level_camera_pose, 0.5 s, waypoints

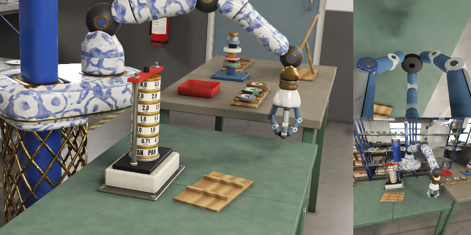R 377 567 1843, -1 100 0, 78 0 -63, 29, tips 0 -22 147, 19 11 146, -21 12 147. Base. Camera 1384, 1 28 96, 100 -4 0
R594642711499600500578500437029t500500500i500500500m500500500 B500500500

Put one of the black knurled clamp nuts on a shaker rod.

R594642710499600500578500437015t500508496i492495496m510493496 B435492400
